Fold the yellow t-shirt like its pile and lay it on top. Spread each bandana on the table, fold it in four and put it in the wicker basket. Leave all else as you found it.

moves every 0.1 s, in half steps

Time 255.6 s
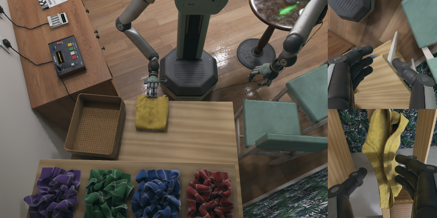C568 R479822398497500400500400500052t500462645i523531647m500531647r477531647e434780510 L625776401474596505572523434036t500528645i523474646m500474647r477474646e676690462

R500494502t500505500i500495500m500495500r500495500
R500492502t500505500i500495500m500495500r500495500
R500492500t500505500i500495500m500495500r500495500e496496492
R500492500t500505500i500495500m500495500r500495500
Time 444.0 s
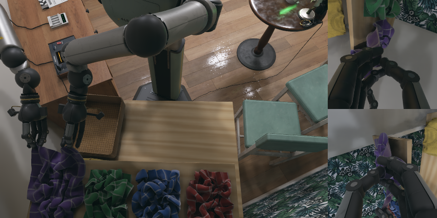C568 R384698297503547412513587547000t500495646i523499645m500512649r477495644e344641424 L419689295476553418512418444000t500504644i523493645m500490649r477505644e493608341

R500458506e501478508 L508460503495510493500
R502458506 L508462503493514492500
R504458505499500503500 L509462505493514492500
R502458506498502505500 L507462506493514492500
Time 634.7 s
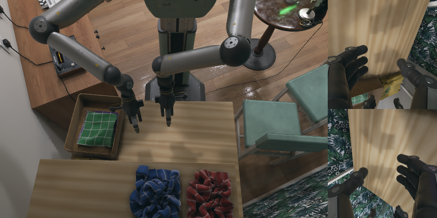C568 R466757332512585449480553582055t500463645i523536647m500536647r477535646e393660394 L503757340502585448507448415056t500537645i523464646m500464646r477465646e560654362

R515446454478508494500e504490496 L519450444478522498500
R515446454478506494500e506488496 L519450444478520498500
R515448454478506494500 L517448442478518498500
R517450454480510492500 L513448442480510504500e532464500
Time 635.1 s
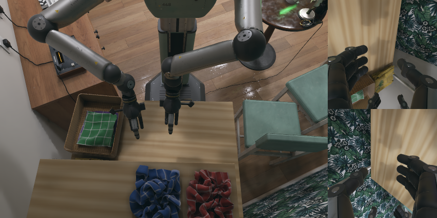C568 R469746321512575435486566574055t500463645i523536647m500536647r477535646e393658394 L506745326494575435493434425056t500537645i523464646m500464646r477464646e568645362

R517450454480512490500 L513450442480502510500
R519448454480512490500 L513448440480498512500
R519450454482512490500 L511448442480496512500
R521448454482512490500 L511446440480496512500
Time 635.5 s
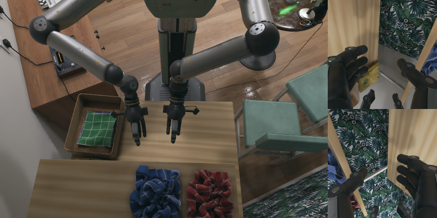C568 R472735310511564424498577564055t500463645i523536647m500536647r477535646e396658391 L508734312489564424500424435056t500537645i523464646m500464646r477464646e576639362

R521452456482512492500 L509450442482496512500
R520456460482512492500 L507452448484496512500e516480504
R516462468484510492500 L505460458486498510500
R512470478488506494500 L504470470488498508500
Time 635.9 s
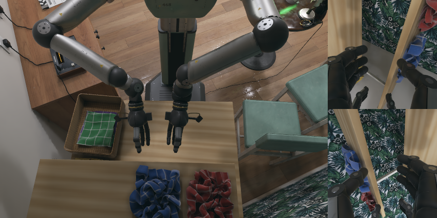C568 R476725300507553416508584554055t500463645i523536647m500536647r477535646e399658387 L510724300486554417508417445056t500537645i523464646m500464646r477464646e580635363

R510480484492504496500 L504478480492498506500
R506490492 L502488490
R504496500 L502496498498500500500
L502498504
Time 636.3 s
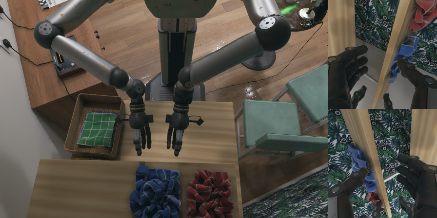C568 R477723297506550414511586551055t500463645i523536647m500536647r477535646e400658386 L510721296485550415510415448056t500537645i523464646m500464646r477464646e580634363

hold
hold
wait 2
R504498502
hold
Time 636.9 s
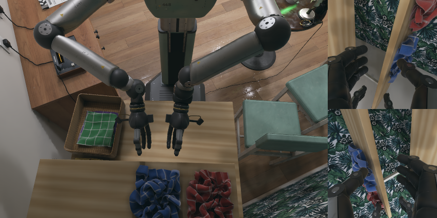C568 R477723297507550414511586551055t500463645i523536647m500536647r477535646e400658386 L510721296485550415510415448056t500537645i523464646m500464646r477464646e580634363

hold
hold
Rt500496500i500503500m500503500r500504500 L502496502t500504500i500496500m500496500r500496500
Rt500493500i500507500m500507500r500507500 L502494502t500507500i500493500m500493500r500493500
R504498502t500491500i500509500m500509500r500509500 L502492502t500510500i500490500m500490500r500490500
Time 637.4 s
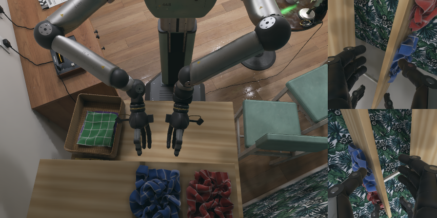C568 R477723297507550414511586551062t500459645i523539647m500539647r477540646e400658386 L510720296485550415510415448063t500541645i523460646m500460646r477460646e581634363

Re508494494 L502492502t500512500i500489500m500489500r500488500
R504498500 L502492500t500512500i500488500m500489500r500488500
R504496498 L502492498
R504498498 L502492496i500495500m500495500
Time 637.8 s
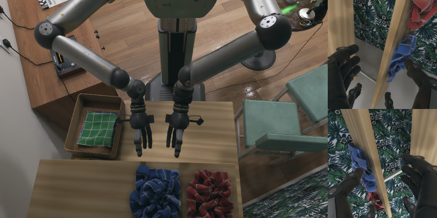C568 R478723297507550414511586551073t500454645i523545647m500545647r477544646e401657385 L510719296485550415510415448085t500552645i523449646m500449646r477449647e581634363

R502498498 L502494496
R502498496 L502494494
R504498494 L502496492
R506498492 L504498488
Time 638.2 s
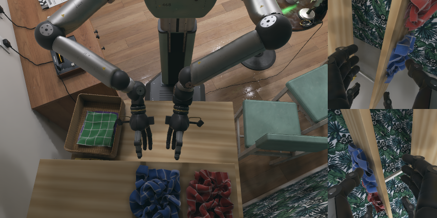C568 R478723295506550414511586551073t500454645i523545647m500545647r477545646e402657385 L510719293485550415510415448089t500554645i523447646m500447646r477447646e581633363

R504496490 L504498484
R504496488 L504496480
R504496486 L502496480
R504498484 L502498478
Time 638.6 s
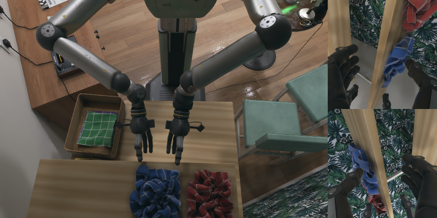C568 R478723292507550414511586551073t500454645i523545647m500545647r477545646e403657384 L510718288485550415510415448089t500554645i523447646m500447646r477447646e581633363

R502498480 L502498474
R502496478 L502498470
R502496476 L502498468
R502498480 L502500472e502520496
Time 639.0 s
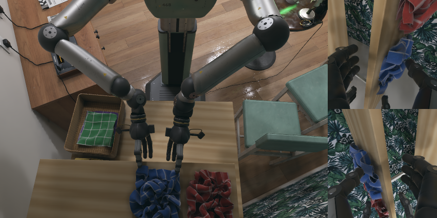C568 R478723286507550414511586551073t500454645i523545647m500545647r477545646e405657382 L510718281485550415510415448089t500554645i523447646m500447646r477447646e580635363

R502500486 L502502478e506524496
R502502494 L504506486
R502504498 L502510494
R502508502 L500516498
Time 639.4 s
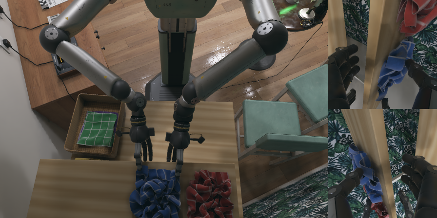C568 R478724284507550414511586551073t500454645i523545647m500545647r477545646e406658381 L510720278485550415510415448089t500554645i523447646m500447646r477447646e580638362

R502512502 L502518496
R502512500 L502520494
R502512500 L502520494e500530496
R502512502 L502518494e504534496
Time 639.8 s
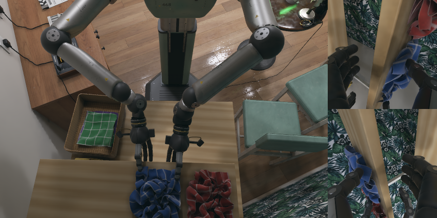C568 R478727284507550414511586551073t500454645i523545647m500545647r477545646e407659381 L509725276485550415510415448089t500554645i523447646m500447646r477447646e580643361

R502512502 L504516494e502528498
R502512502 L502514496
R502510502 L500514498
R500508502 L500512500
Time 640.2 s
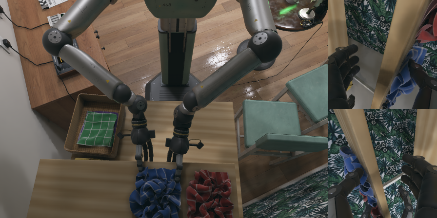C568 R478730284507550414511586551073t500454645i523545647m500545647r477545646e408660380 L510729275485550415510415448089t500554645i523447646m500447646r477447646e580647361

R500506502 L502508500
R502504502 L504506500
R502504502
hold
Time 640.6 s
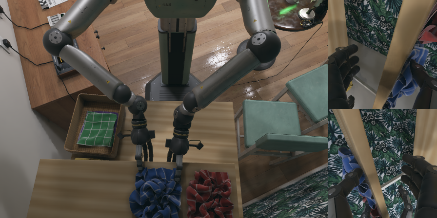C568 R478731284507550414511586550075t500452645i523545647m500545647r477545646e408661380 L510730274485550414510415449091t500556645i523447646m500447646r477447646e579648361

L502502502
L502502502t500497500
Rt500502500
R502500502t500503500
R502500506 L502502510t500496501
R502500510 L504502516
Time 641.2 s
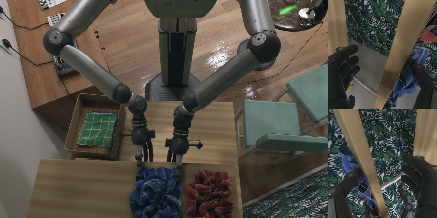C568 R478731284507550414511586550075t500452645i523545647m500545647r477545646e408661380 L509730275485550414510415449092t500557644i523447646m500447646r477447646e579648361

R502500514t500504500 L504500524t500495501
R502500516 L502500532t500494501
R502500518 L502502534t500493501
R500500518t500505500 L502502534
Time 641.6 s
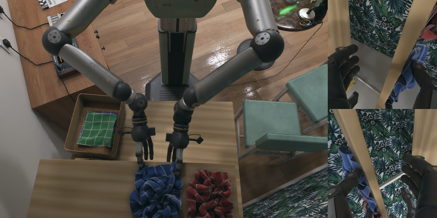C568 R478731287507550414511586550075t500452645i523545647m500545647r477545646e407661381 L510730281485549414510415449092t500557645i523447646m500447646r477447646e581647361

R500502518 L502502534
R502502518 L502502534t500492501
R502502518t500505500e502498500 L502502534
R502502518t500506500e498496500 L502502532t500492501
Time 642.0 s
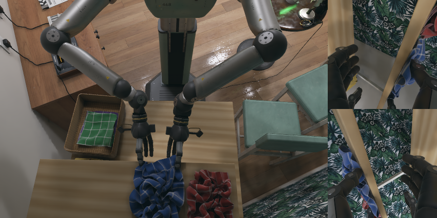C568 R478731290506550414511586550075t500452645i523545647m500545647r477545646e405661382 L510730287485549414510415449091t500556645i523447646m500447646r477447646e583647361

R502500516e498496500 L502504528t500492501
R502500510e504504500 L502504520
R502502506e502502498 L502504512t500491500
Rt500506500 L502502506
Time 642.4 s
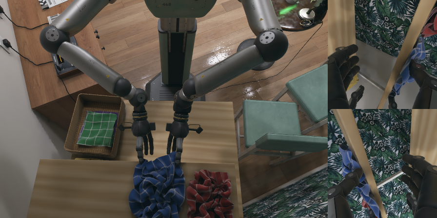C568 R479731292506550414511586550075t500452645i523545647m500545647r477545646e405660383 L510730290485549414510415449091t500556645i523447646m500447646r477447646e584647361

hold
Rt500507500 L502504504t500491500
Lt500491501
hold
R502500504 L502504506
R502494502
R502490500t500507500 L502504508t500490501
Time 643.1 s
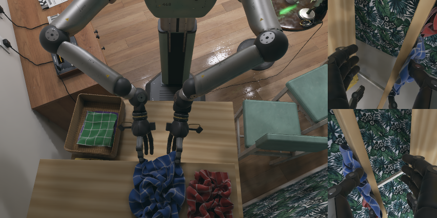C568 R479730292507550414511586550072t500455645i523545647m500545647r477545646e405660383 L510730291485549414511415449090t500555645i523447646m500447646r477447646e584647361

R504490500 L502504510
R504492498 L502504510
R506494494t500502500 L502506510
R506496490t500498500 L502506510
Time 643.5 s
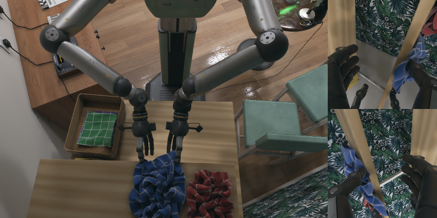C568 R479729291507550414511586551068t500459645i523545647m500545647r477545646e405660382 L510730292486549414511414449090t500555645i523447646m500447646r477447646e585647361

R504498488t500495500 L504506510
R502500490 L504506510
R502504496t500496500 L502506508
R502508500 L502504506t500493500
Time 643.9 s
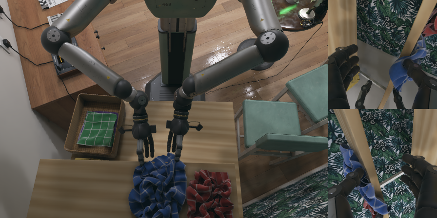C568 R479730289507550414511586551072t500455645i523545647m500545647r477545646e406660381 L510731293485549414510415449086t500551645i523447646m500447646r477447646e585647361

R502508500 Lt500496500
R502506502 L502500504t500498500
R502504506 L502496504t500501500
R500502510 L502492502t500504500
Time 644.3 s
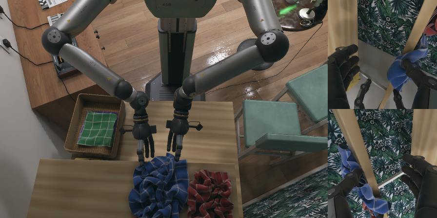C568 R480731289507550414511586550076t500451645i523545647m500545647r477545646e407661381 L510731294485550415510415449083t500548645i523447646m500447646r477447646e585648361

R500500514t500503500 L502490502t500506500
R502500514 L502490504t500506499
R502500512t500504500 L504488504
R502500510t500505500 L504488502
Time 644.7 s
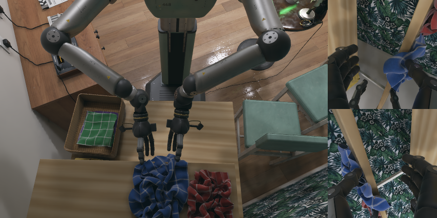C568 R479731291507550414511586550076t500451645i523545647m500545647r477545646e406661382 L511729294485550415510415448088t500553645i523447646m500447646r477447646e586647361

R502500510 L504488500t500502500
R500500508t500506500 L504490500
R500496506 L504492502
R502492504 L502492504
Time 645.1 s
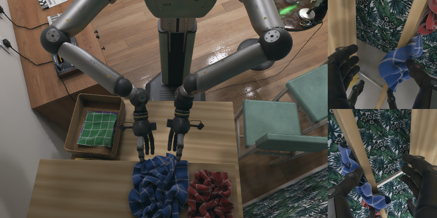C568 R480731292507550414511586550075t500452645i523545647m500545647r477545646e405661382 L511727294485550415510415448090t500555645i523447646m500447646r477447646e587646362

R502488504t500506500
R500486504 L502494502
Rt500501500 L502496502
R502496502t500497500
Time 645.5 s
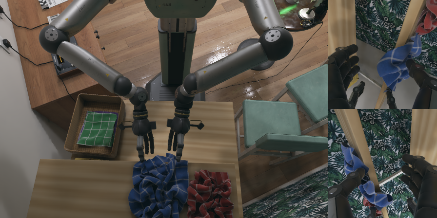C568 R479729292507550414511586551070t500457645i523545647m500545647r477545646e405660383 L511726293485550415510415448090t500555645i523447646m500447646r477447646e587645362

hold
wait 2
R502494502 L502498492e492494500
R502488502 L502496480
R500486502 L504494470
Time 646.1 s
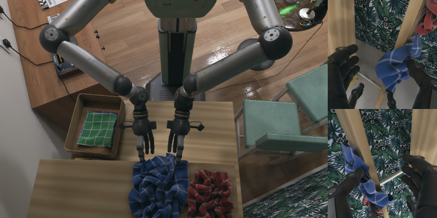C568 R480728292507550414511586551073t500454645i523545647m500545647r477545646e405660383 L511726291486550415510415448090t500555645i523447646m500447646r477447646e586644362

R500486502 L504494468
R502488500 L504492468
R504492498 L504490472
R504496496 L504490474
